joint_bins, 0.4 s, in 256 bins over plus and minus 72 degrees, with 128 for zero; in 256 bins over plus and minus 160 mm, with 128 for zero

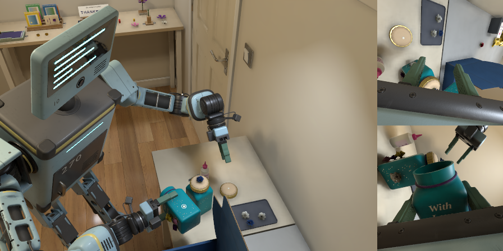R joints 105 31 -120 114 -66 -36 -129, 462 56 162, 42 91 -1, 1 1 100, 80. L joints 61 47 -17 114 64 -90 77, 545 290 224, 52 -34 -79, 48 -65 59, 56. Torso joints 439. Base. Camera 865 -534 1139, -38 65 -65, 86 51 1

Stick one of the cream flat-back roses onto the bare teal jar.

128 128 128 128 128 128 128 162 137 125 117 116 130 128 97 131 128 128 128 128
